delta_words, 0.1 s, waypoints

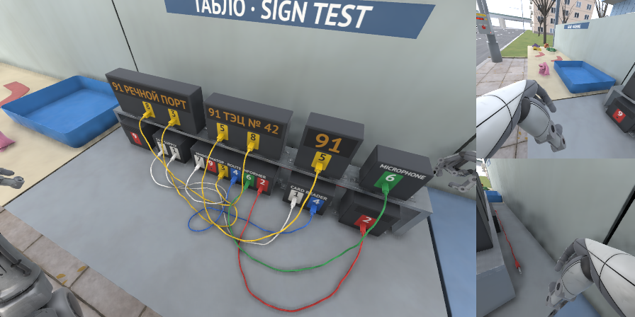R 638 485 374, -45 89 -8, -20 -1 98, 13, tips 16 30 122, 18 72 124, 7 47 80, -11 44 71. L -562 388 312, 27 77 58, 90 0 -43, 15, tips 16 -28 122, 18 -73 124, 7 -47 80, -11 -44 71. Base. Head 0 46. Camera 1435, 0 72 69, 100 0 0

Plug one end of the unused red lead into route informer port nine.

R left 6 near 10 tipaway 2 ccw 16 tipright 11 open 1t500500500r500500500 L right 0 tipaway 0 close 1t500500500i500500500m500500499r500500499 B500501500 E499500
